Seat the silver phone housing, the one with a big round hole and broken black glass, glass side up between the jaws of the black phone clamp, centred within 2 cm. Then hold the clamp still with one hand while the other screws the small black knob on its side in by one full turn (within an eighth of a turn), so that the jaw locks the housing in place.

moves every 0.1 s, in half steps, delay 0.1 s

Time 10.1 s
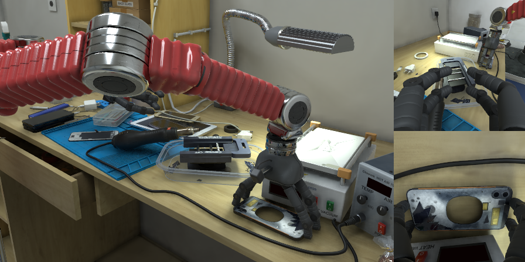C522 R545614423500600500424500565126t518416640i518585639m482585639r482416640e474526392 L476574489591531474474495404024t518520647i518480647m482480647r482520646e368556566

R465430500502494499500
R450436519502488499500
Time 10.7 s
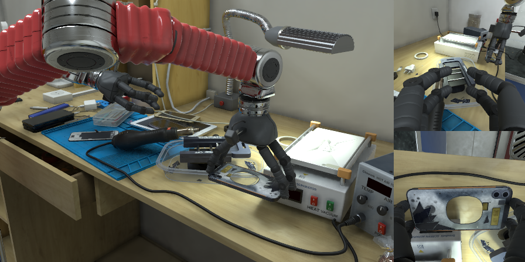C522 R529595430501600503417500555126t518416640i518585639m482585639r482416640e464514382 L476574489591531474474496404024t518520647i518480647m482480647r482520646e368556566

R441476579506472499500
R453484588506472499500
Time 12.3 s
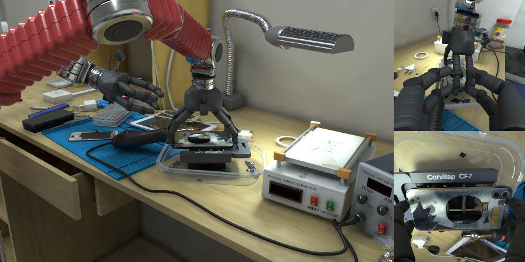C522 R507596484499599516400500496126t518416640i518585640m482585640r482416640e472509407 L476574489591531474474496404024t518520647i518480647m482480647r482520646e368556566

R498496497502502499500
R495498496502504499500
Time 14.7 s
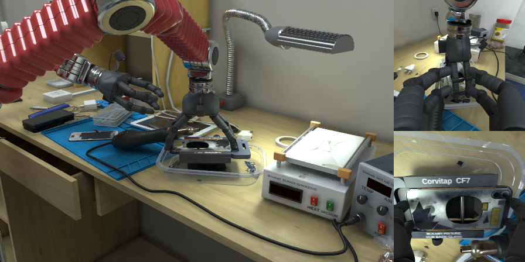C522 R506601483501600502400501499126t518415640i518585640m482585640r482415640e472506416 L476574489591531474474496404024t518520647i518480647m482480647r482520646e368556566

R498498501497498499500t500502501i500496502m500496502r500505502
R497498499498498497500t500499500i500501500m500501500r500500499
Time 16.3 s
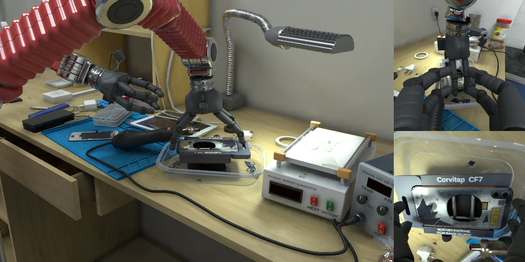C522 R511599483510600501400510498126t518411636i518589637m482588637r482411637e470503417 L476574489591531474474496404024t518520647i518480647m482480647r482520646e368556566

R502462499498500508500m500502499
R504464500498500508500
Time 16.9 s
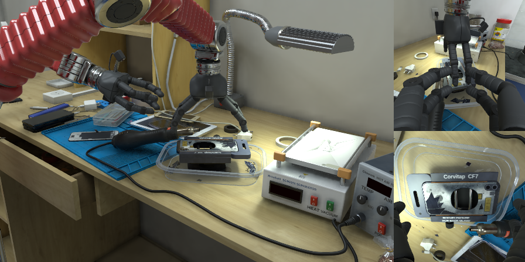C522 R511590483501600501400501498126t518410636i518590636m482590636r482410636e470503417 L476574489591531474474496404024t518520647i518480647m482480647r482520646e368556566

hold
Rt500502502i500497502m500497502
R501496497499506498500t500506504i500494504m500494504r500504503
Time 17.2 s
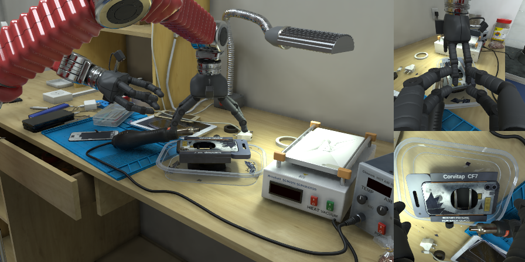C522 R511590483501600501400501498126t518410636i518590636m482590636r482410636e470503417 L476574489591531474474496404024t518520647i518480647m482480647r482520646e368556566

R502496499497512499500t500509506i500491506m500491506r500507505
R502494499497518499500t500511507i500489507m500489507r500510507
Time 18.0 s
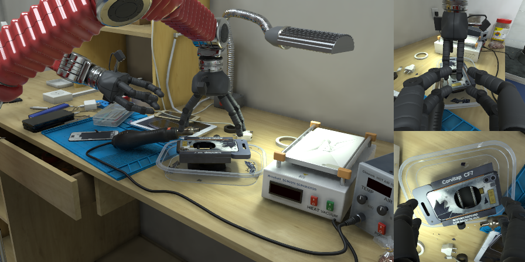C522 R514588483504600497405505531126t518424646i518575646m482575646r482424646e470502419 L476574489591531474474496404024t518520647i518480647m482480647r482520646e368556566

R508490498498534497500t500501500i500499500m500499500r500501500e502504508
R505492497495536496500i500501500e502504508
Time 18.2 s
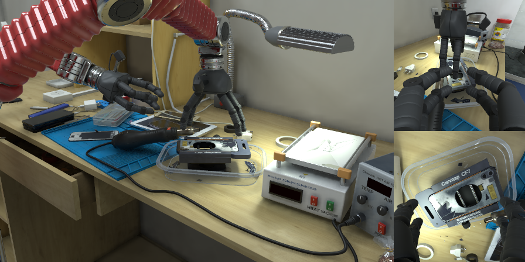C522 R514587483504600495410506543126t518425646i518573647m482573647r482427647e470503420 L476574489591531474474496404024t518520647i518480647m482480647r482520646e368556566

R505492497495536496500t500499500e506508506
R506492499498534497500e504504507
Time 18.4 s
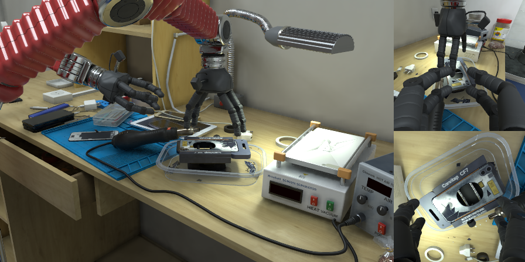C522 R515587482504600493416508554126t518427646i518572647m482572647r482428647e470503420 L476574489591531474474496404024t518520647i518480647m482480647r482520646e368556566

R508494498498534497500m500501500r500499500e504506507 L501500497
R506494499496534498500e505510509 L509504492
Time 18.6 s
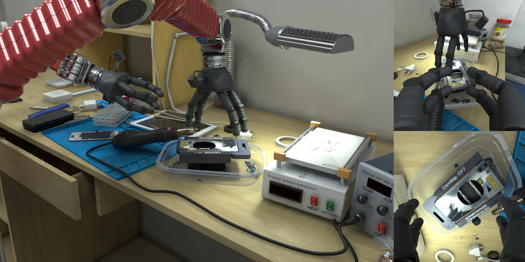C522 R516586482505599491425509565126t518426646i518574647m482573647r482427646e471504421 L476574489591531474474496404024t518520647i518480647m482480647r482520646e368556566

R506494499496536498500 L519510486
R507492496498536497500e504506507 L534520475500502500500
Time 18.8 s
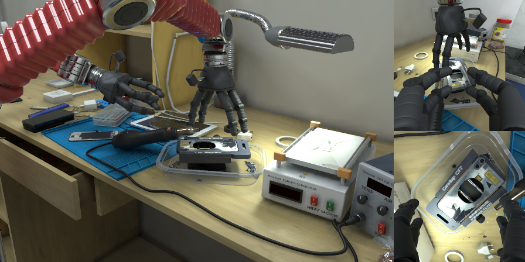C522 R517586482504599489434511574126t518426646i518574647m482574647r482426646e472505422 L477574489591531474474496404024t518520647i518480647m482480647r482520646e369556565

R507492496498534497500e508512502 L543526467
R507494496496534498500e506508510 L549530461500502500500
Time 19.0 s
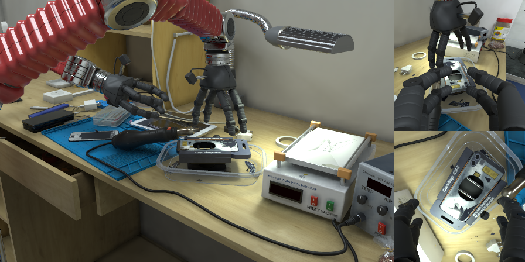C522 R517586482504599487442512581126t518426646i518574647m482574647r482426646e472505423 L480576487591531474474495404024t518520647i518480647m482480647r482520646e371558562

R508494498496534498500e501502516 L551532461500504500500
R507492500497534495500e503506512 L550532467
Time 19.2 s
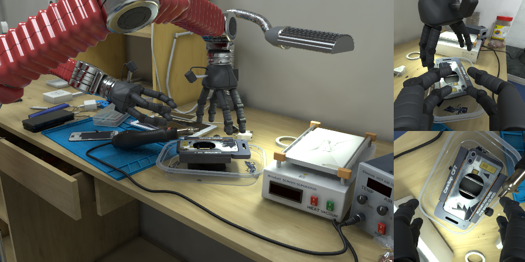C522 R519585481503599486457514589126t518426646i518574647m482574647r482426646e473506424 L486580482591531473473495404024t518520647i518480647m482480647r482520646e375560556

R506492499497536495500e507512507 L545532470
R507494496496534498500e505508509 L532528476
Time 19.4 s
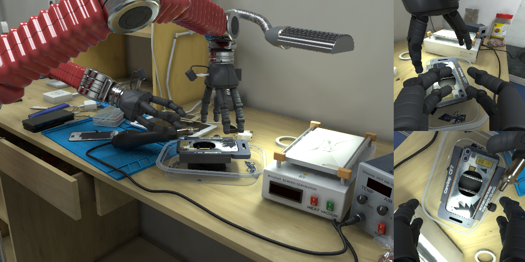C522 R519584481503599484469516594126t518426646i518574647m482574647r482426646e473507425 L492585478590532471471495404024t518520647i518480647m482480647r482520646e379562551

R505494497496532498500 L523528484502502499500
R504500500498528497500 L515524493
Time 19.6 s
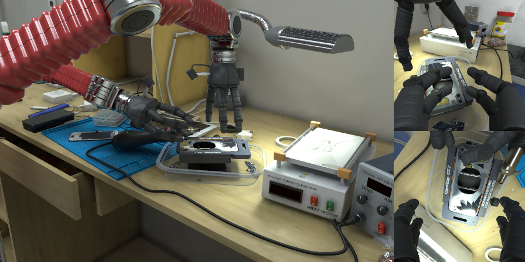C522 R520584481501598482482518597126t518426646i518574647m482574647r482426646e473508426 L496588475590532471471495404024t518520647i518480647m482480647r482520646e381564546

R503508498499522498500 L510518496500500500500
R502522496499512498500 L505508497
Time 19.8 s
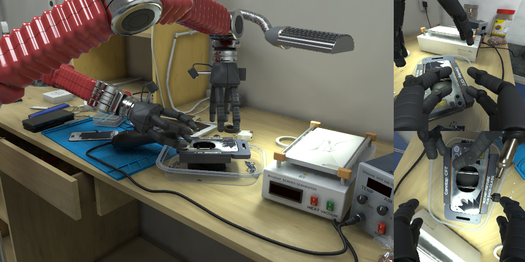C522 R521584481500598481493519598126t518426646i518574647m482574647r482426646e473507428 L498591474590531471470496405024t518520647i518480647m482480647r482520646e382566544

R501534497500506500500
R497534499500502500500
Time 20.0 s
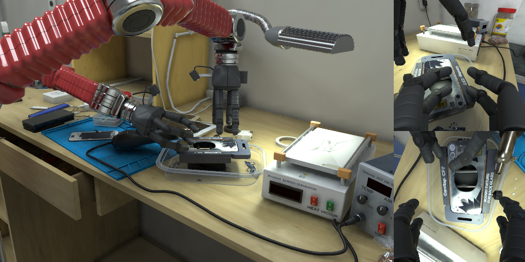C522 R521587481500598481498519598126t518426646i518574647m482574647r482426646e474508428 L499592474590532471471496404024t518520647i518480647m482480647r482520646e382567543

R497524499
R499512498
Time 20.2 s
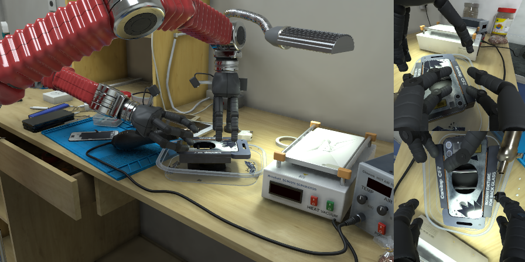C522 R521591481499598481499519598126t518426646i518574647m482574647r482426646e474510429 L499593474590532471471496404024t518520647i518480647m482480647r482520646e382567543

hold
hold
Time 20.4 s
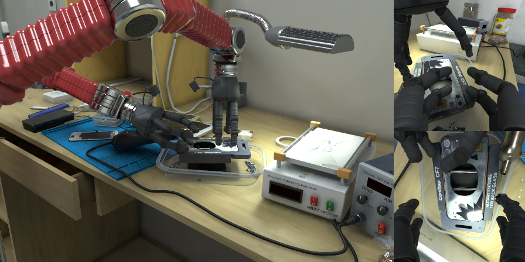C522 R521593481499598480499520598126t518426646i518574647m482574647r482426646e475510429 L499592474590532471471496404024t518520647i518480647m482480647r482520646e382567543

hold
L497502499
L497510499
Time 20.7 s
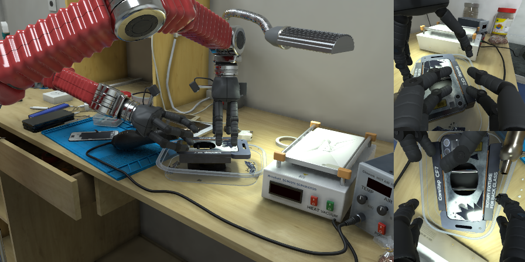C522 R521593481499598481499519598126t518426646i518574647m482574647r482426646e475510429 L499592474590532471471496404024t518520647i518480647m482480647r482520646e382567543

L496516500
L496516500
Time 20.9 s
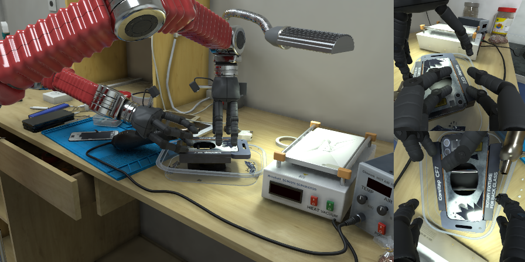C522 R521593481499598481499519598126t518426646i518574647m482574647r482426646e475510429 L499594474590532471471496404024t518520647i518480647m482480647r482520646e382568543

L496518500500498500500
L497520499
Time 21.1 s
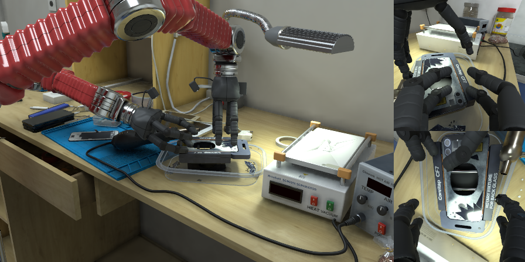C522 R521593481500598481499519598126t518426646i518574647m482574647r482426646e475510429 L498594474591531471471496405024t518520647i518480647m482480647r482519646e381569543

Lm500501500
L498518501r500502501
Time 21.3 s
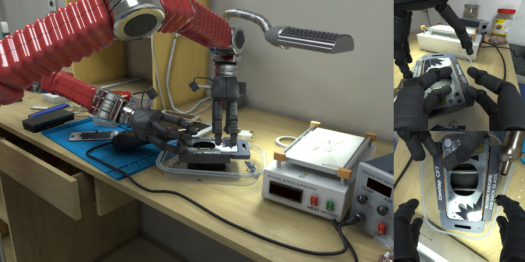C522 R521593481500598481499519598126t518426646i518574647m482574647r482426646e475510429 L498594474591530471471496404024t518520647i518480647m482479647r482519646e381570543

hold
hold
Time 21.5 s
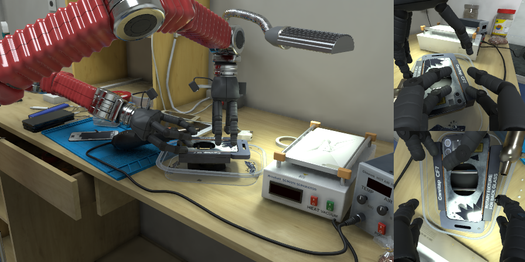C522 R521593481500598481499519598126t518426646i518574647m482574647r482426646e475510429 L498594474591529471471496404024t518520647i518480647m482479647r482519646e381571543

hold
L499518498504500502500
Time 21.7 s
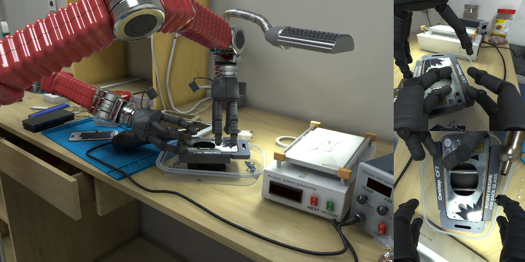C522 R521593481500598481499519598126t518426646i518574647m482574647r482426646e475510429 L498594474591529471471496404024t518520647i518480647m482479647r482519646e381571543

Lr500503502
Lm500502500
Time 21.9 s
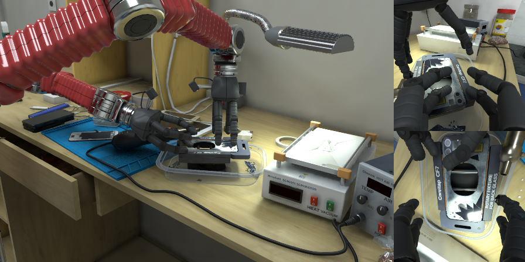C522 R521593481500598481499519598126t518426646i518574647m482574647r482426646e475510429 L498594474591529471471497404024t518520647i518480647m482479647r482519646e381571543

L500518500502498503500
hold
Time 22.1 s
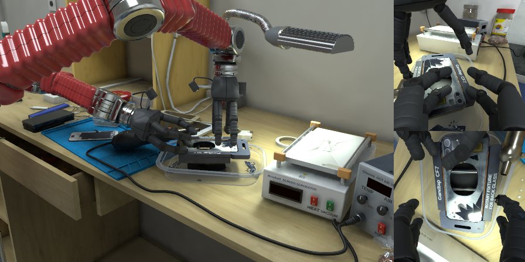C522 R521593481500598481499519598126t518426646i518574647m482574647r482426646e475510429 L498594474591529471471497404024t518520647i518480647m482480647r482519646e381571543

Lm500501499
Lr500503501
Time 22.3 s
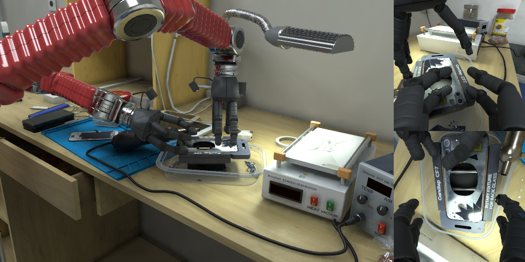C522 R521593481500598481499519598126t518426646i518574647m482574647r482426646e475510429 L498594474591529472471498404024t518520647i518480647m482480647r482520647e381571543

hold
hold
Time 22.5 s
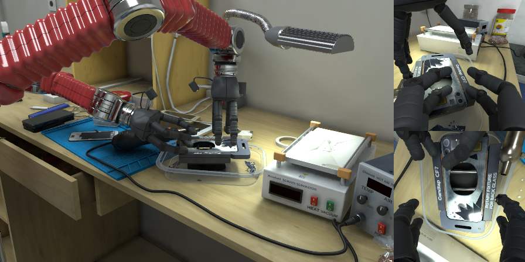C522 R521593481500598481499519598126t518426646i518574647m482574647r482426646e475510429 L498594474591529472471497404024t518520647i518480647m482480647r482520647e381571543

hold
hold
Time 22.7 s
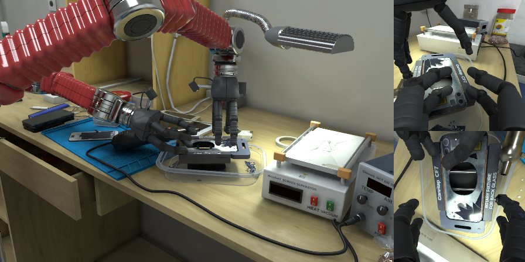C522 R521593481500598481499519598126t518426646i518574647m482574647r482426646e475510429 L498594474591529472471497404024t518520647i518480647m482481646r482520647e381571543

R508502498502500499500 Lm500499501
R512506497506500499500
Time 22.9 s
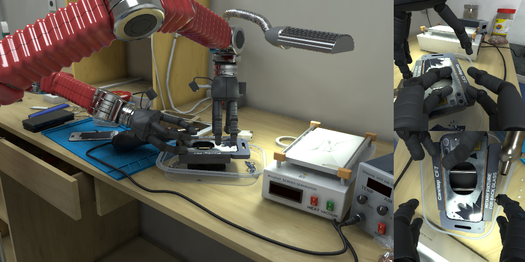C522 R521593481500598481499519598126t518426646i518574647m482574647r482426646e475510429 L498594474591529472471497404024t518520647i518480647m482481646r482520647e381571543

R508510498
R497512499 Lm500498501
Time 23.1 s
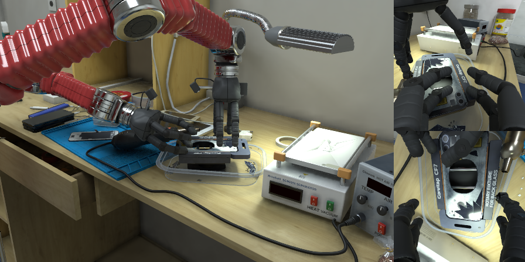C522 R522593481500598482499518598126t518426646i518574647m482574647r482426646e475511428 L498594474591529472471497404024t518520647i518480647m482481646r482520647e381571543

R491510501
R487510498
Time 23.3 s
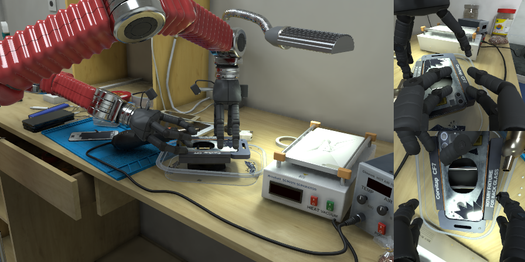C522 R522595481500599483499517599126t518426646i518574646m482574647r482426646e475511428 L498594474591529472471497404024t518520647i518480647m482481647r482519647e381571543

R487514498
R489514497 L498518501r500504501
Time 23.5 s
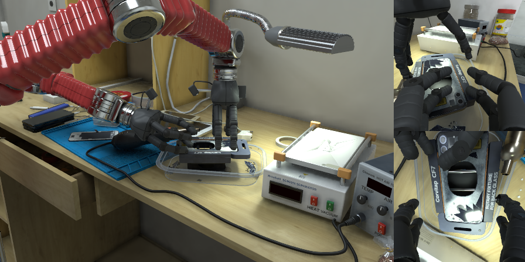C522 R521595481500599484499516599126t518426646i518575646m482574647r482426646e475511427 L498594474591529472471497404024t518520647i518480647m482480647r482519646e381571543

R490504499
R492488498i500499501 Lr500505501
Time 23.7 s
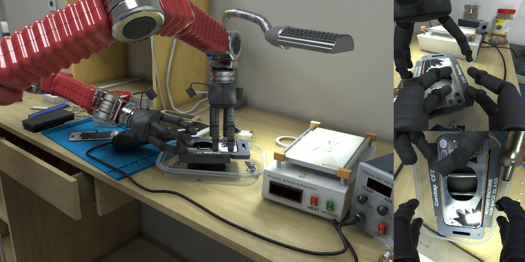C522 R519597481500599484499516599126t518426646i518575646m482574647r482426646e475511427 L498594474591529472471497404024t518520647i518480647m482480647r482518646e381571543

R503478498 L500520500
R520480497
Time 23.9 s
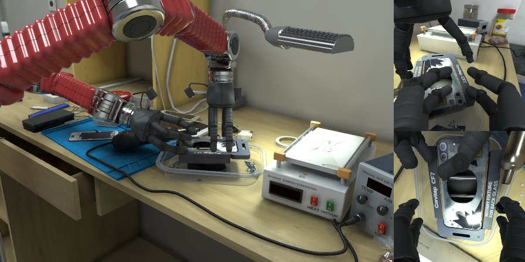C522 R518596481500599484499516599126t518426646i518574647m482574647r482426646e475510426 L498594474591529472471497404024t518520647i518480647m482480647r482519646e381571543

R526492500 Lr500505502
R522500501
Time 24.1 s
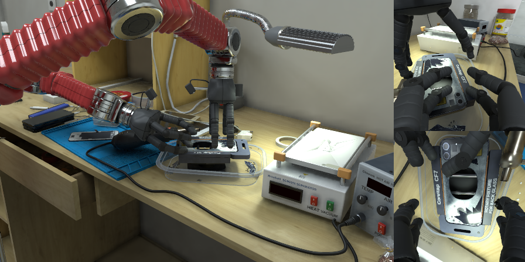C522 R520593480500599483499517599126t518426646i518574647m482574647r482426646e475510427 L498594474591529472471497404024t518520647i518480647m482480647r482519646e381571543

R509506499i500500499
R499510498e504510495
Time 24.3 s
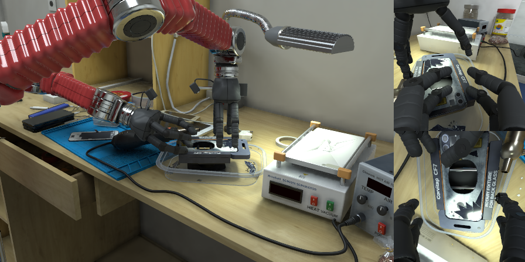C522 R522593481500599483499517599126t518426646i518574647m482574647r482426646e475511428 L498594474591529472471497404024t518520647i518480647m482481647r482520646e381571543

R492510498 Lm500498500
R489510497
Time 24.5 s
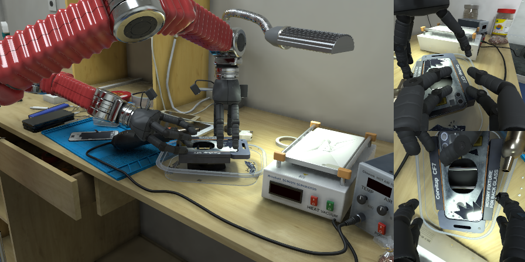C522 R522594481500599483499517599126t518426646i518574646m482574647r482426646e475511428 L498594474591529472471497404024t518520647i518480647m482480647r482519646e381571543

R487512498i500499501
R487516498 Lr500506502
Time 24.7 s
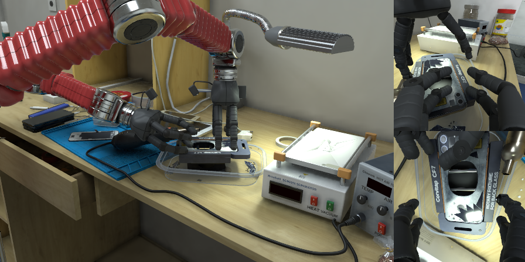C522 R521595481500599484499516599126t518426646i518575646m482574647r482426646e475511427 L498594474591529472471497404024t518520647i518480647m482480646r482519646e381571543

R490506499
R493490500 L501518502
